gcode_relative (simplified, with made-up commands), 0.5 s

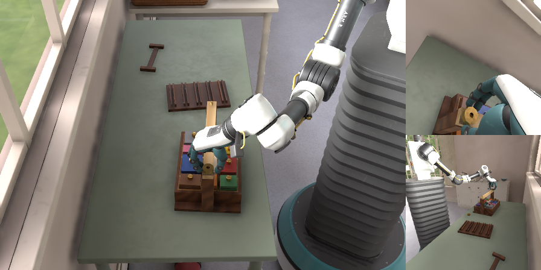R 570 -356 180, 0 1 -100, 24 -97 -1, 29, tips 14 23 124, 24 67 126, 6 68 126, -10 42 56, -22 42 51. Base. Camera 1230 3 1030, -62 -35 -70, -49 87 0

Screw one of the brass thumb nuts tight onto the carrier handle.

G91 G1 X-0.6 Y-0.6 Z0.1 A-0.2 B0.1 C53.8 S29.3
M100 (thumb) 1.0 2.5 0.0
M100 (index) 0.1 1.2 -0.1
M100 (middle) 0.0 1.2 -0.2
M100 (ring) 0.4 -0.8 8.8
M100 (little) -0.6 -1.5 4.4
